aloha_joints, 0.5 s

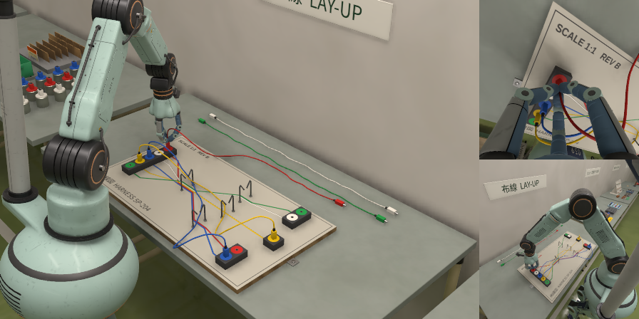R joints -31 30 104 -6 40 127, 415 252 61, 1 0 -100, -4 -100 0, 1, tips 0 -8 145, 9 3 145, -7 3 144. Torso joints 291. Base. Camera -582 -1177 1044, 57 63 -52, 73 -68 -1
[-0.532, 0.526, 1.818, -0.097, 0.690, 2.212, 0.01, 0.000, -0.008, 0.145, 0.009, 0.003, 0.145, -0.007, 0.003, 0.144, 0.291, 0.000, 0.000, 0.000]

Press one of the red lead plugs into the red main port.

[-0.532, 0.526, 1.817, -0.095, 0.693, 2.210, 0.14, 0.000, -0.021, 0.147, 0.018, 0.010, 0.147, -0.018, 0.010, 0.147, 0.291, 0.000, 0.000, 0.000]
